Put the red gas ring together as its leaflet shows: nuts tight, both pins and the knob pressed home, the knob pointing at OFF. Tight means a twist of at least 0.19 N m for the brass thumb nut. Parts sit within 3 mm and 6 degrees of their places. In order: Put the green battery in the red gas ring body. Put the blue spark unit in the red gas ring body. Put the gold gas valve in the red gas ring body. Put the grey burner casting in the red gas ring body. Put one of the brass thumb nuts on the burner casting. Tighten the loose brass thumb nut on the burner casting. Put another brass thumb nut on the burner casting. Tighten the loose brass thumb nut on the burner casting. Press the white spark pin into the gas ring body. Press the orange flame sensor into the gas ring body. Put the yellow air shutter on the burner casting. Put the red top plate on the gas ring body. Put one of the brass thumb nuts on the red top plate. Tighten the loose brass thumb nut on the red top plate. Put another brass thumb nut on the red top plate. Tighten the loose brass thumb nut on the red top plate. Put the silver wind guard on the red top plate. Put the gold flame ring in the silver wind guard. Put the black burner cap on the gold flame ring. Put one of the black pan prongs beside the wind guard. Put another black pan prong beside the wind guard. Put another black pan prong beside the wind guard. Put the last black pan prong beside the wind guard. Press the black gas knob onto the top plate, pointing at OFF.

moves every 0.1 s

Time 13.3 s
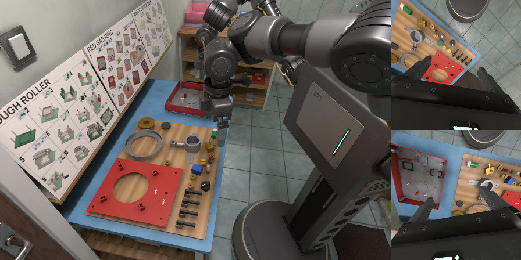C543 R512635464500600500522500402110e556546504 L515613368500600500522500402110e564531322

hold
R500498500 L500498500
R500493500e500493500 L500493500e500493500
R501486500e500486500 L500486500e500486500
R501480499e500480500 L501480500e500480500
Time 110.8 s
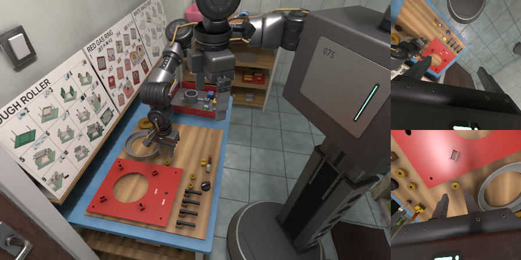C543 R472679400500600501406500534036e489579449 L510577352500600500534500406110e564495313

R499518497
R500512500500499500500
R500506500
hold
R500500500
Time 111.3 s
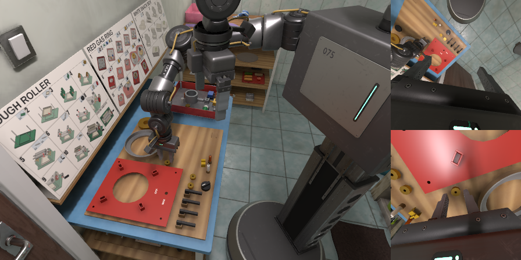C543 R471685399500600500405500530036e490583447 L510577352500600500534500406110e564495313

hold
hold
hold
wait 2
R501505500
R501511501
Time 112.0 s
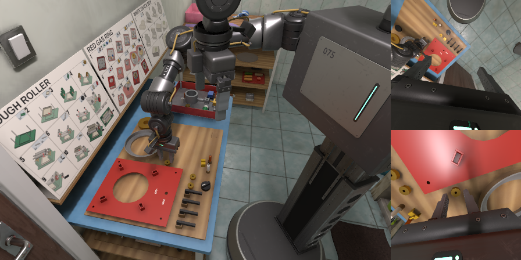C543 R472687400500600500405500530036e490584447 L510577352500600500534500406110e564495313

R501515501
R500514500
R500511499
R500507499
R501504500
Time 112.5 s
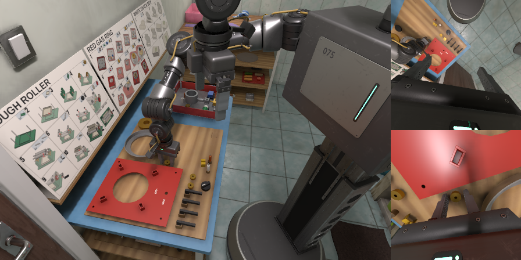C543 R472693400500600500405500530036e490588446 L510577352500600500534500406110e564495313

hold
hold
R500500500500500500464
hold
hold
hold
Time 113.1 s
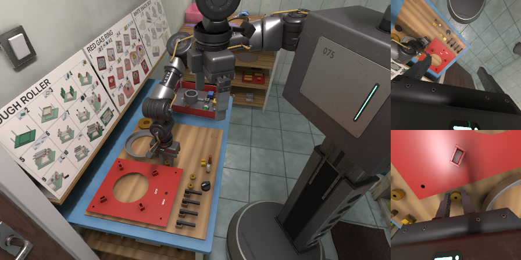C543 R472693400500600500405500530024e490588446 L510577352500600500534500406110e564495313

hold
hold
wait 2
R500492500
R500484500
R500475500
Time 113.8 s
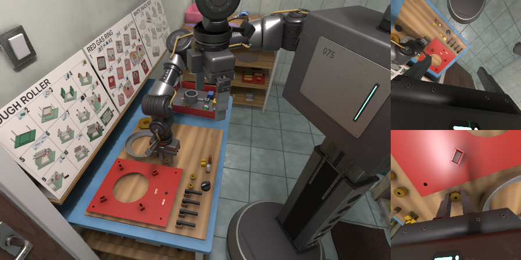C543 R472689400500600500405500530023e490586447 L509577352500600500534500406110e564495313

R501471500
R501471504
R502474509
R504478516500501500500
R506482523
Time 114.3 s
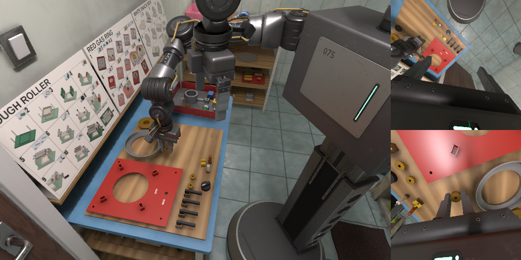C543 R473675405500600500405499531023e490577454 L510577352500600500534500406110e564495313

R507486533500502499500e507488532
R509491540500502499500e510489537
R511495547500503500500
R512498552500503500500
R512499555500504500500
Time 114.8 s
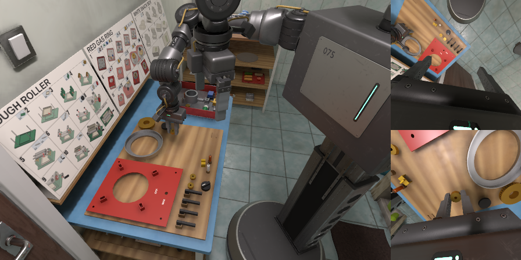C543 R478671428500600500406500535023e496573475 L510577352500600500534500406110e564495313

R513500556500504500500
R513500556500504499500
R513500555500504499500
R512500555501504500500
R512500555501504500500
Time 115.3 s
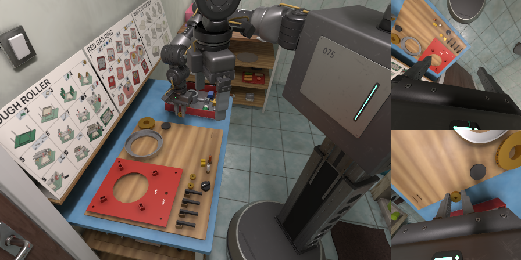C543 R484671458500600500409500542023e512572499 L510577352500600500534500406110e564495313

R513500556500505500500
R513500556500505500500
R513499556501505500500
R512499555501505500500
R512500556500504500500
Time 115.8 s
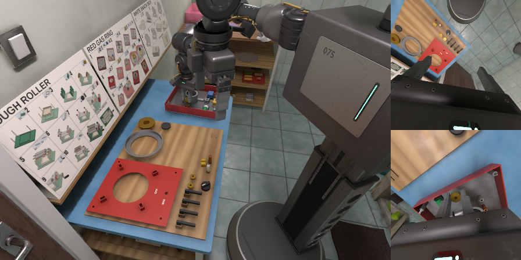C543 R491671488500600500413500550023e532570515 L510577353500600500534500406110e564495313

R512500556500504500500
R513499555500504500500
R512500554501504500500
R512502553501503500500
R511504548500503500500
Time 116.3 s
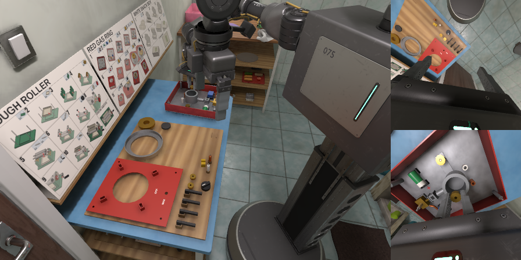C543 R497672517501600500417501556023e547569523 L510577353500600500534500406110e564495313

R509508540
R508511533501502500500
R505516524
R503519516
R502518509
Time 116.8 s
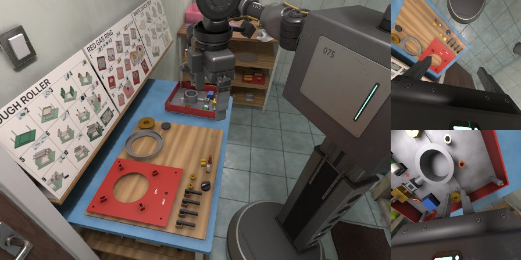C543 R500680531501600500418501558023e547570523 L510577353500600500534500406110e564495313

R501513503
R500506500
hold
hold
hold
hold
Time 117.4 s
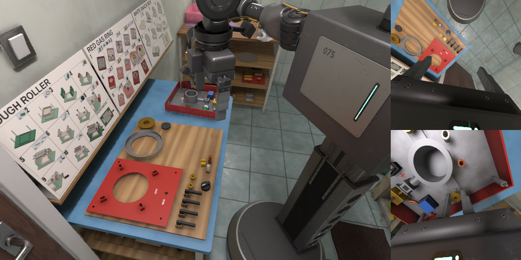C543 R500683532501600501418500558023e545571522 L510577353500600500534500406110e564495313

hold
hold
R501503499
R501507499
R500508500
R500507500
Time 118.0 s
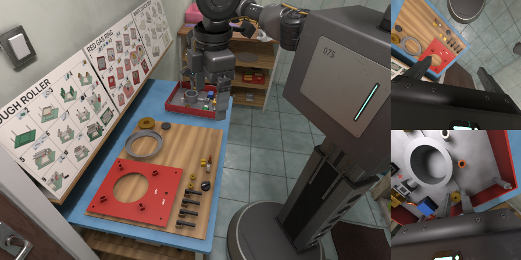C543 R500685531501600501418500557023e543572522 L510577353500600500534500406110e564495313

R500506500
R500505500
hold
hold
hold
R500502499
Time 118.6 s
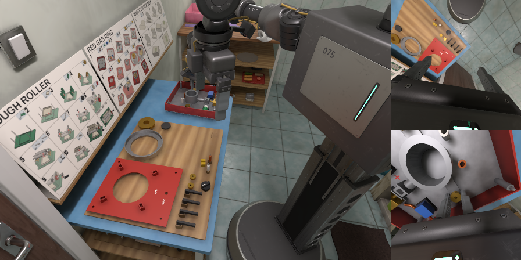C543 R500687531501600501418500558023e542573521 L510577353500600500534500406110e564495313

R500505500
R500505500
R500503500
hold
R500502500500504500500
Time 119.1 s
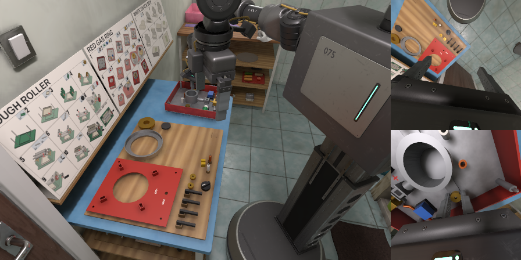C543 R500689531501600501418500558023e541573520 L510577352500600500534500406110e564495313

R500502500500522500500
R500502500500543500500
R500502500500553501500
R500502500500555501500
R500502500500555500500
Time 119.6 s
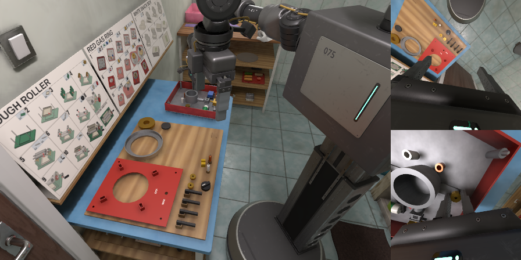C543 R500689531500600500476500597023e542573521 L510577352500600500534500406110e564495313

R500502500500555500500
R500502500500555500500
R500502500500555500500
R500501500500555500500
R500501500500555500500
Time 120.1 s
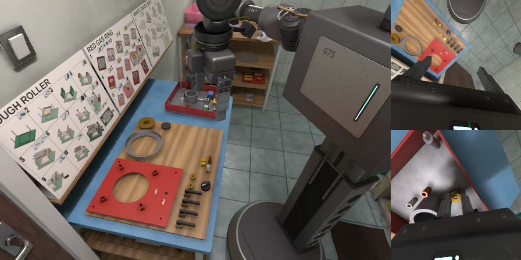C543 R500689531500600500569500573022e542574521 L510577352500600500534500406110e564495313

R500501500500555500500
R500501500500556500500
R500501500500556500500
R500501500500555500500
R500501500500555500500
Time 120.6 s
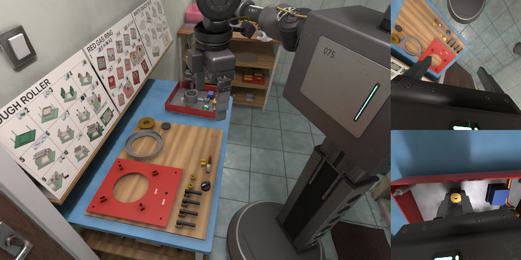C543 R500689531500600500598500481022e542574521 L510577352500600500534500406110e564495313

R500501500500556500500
R500501500500555500500
R500501500500555500500
R500501500500555500500
R500501500500555500500
